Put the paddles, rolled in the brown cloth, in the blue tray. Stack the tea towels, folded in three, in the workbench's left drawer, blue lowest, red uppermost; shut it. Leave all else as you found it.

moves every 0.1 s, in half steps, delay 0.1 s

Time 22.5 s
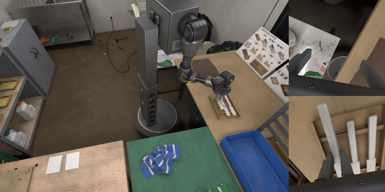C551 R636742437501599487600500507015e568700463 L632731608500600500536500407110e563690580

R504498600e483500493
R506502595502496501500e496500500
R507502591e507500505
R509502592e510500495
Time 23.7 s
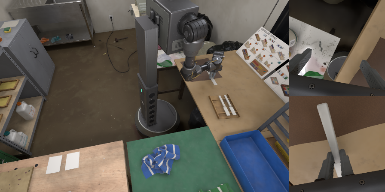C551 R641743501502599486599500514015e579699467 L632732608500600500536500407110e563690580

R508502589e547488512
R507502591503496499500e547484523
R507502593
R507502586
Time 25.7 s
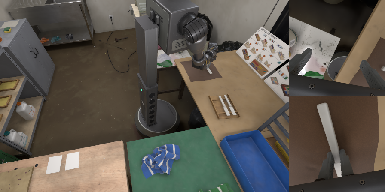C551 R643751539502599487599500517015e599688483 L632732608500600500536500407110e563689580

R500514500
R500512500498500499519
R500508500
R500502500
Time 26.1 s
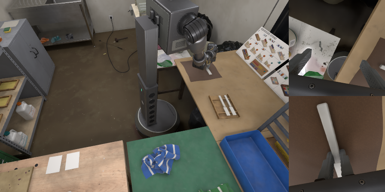C551 R643753539503599487599500517015e600688483 L632731608500600500536500407110e563689580

hold
hold
hold
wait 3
Re493504497
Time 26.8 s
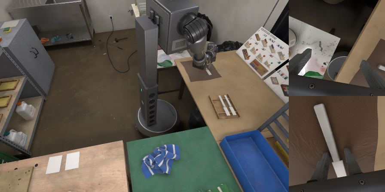C551 R643753539503599487599500517034e601688483 L632732608500600500536500407110e563689580

hold
hold
R499484497e487508495
R500468494
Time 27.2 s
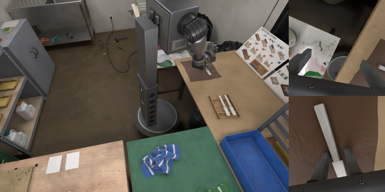C551 R644753539503599487599500517034e600688483 L632732608500600500536500407110e563689580

R498458493502498501500
R501460487
R501472460
R505482431
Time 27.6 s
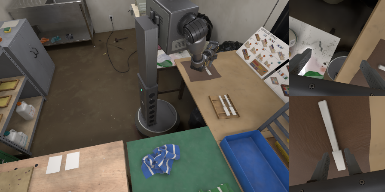C551 R643744535502599488598500518034e596691479 L632732608500600500536500407110e563690580

R508486415
R506488412
R504494407500502500500
R502500402497504501500
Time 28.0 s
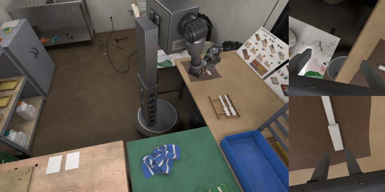C551 R645742519502599488598500518034e592695470 L632731608500600500536500407110e563690580

R500502401497504501500
R500502401
R501502397500504500500
R501502399
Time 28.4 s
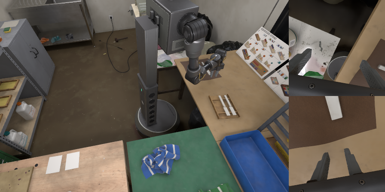C551 R645742497502599488599500515034e585699458 L632732608500600500536500407110e563690580

R501502399498504499500
R501502399498504499500
R502502402
R500502401500504500500
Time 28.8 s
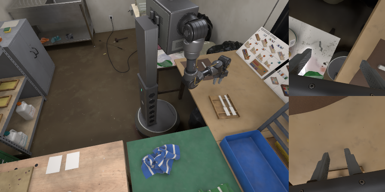C551 R645742475502599488599500512034e577701449 L632731608500600500536500407110e563690580

R500500401
R500500401498504499500
R501502399
R502502402498504499500
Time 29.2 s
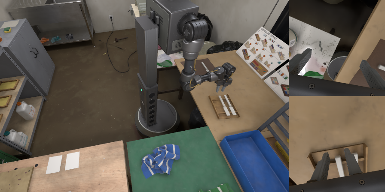C551 R645742451501599488600500510034e570701443 L632731608500600500536500407110e563690580

R502502402
R501502404499504502500
R502506428
R505510455498500499500
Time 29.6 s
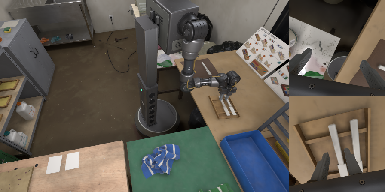C551 R646743431500599488600501507034e569701442 L632731608500600500536500407110e563690580

R505514465
R503514469
R503514482
R502514494
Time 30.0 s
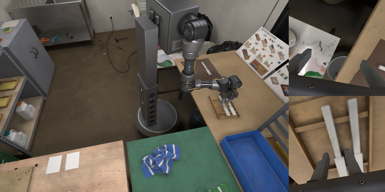C551 R646746425501599487600500507034e569701440 L632731608500600500536500407110e563690580

R500514500
R499514502
R499514502
R500514500
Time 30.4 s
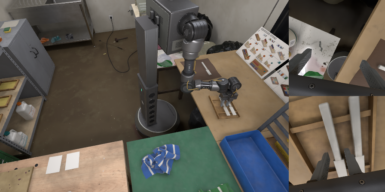C551 R647749425501599487600500507034e569701440 L632732608500600500536500407110e563690580

hold
R500502500
R500500500500500500466
hold
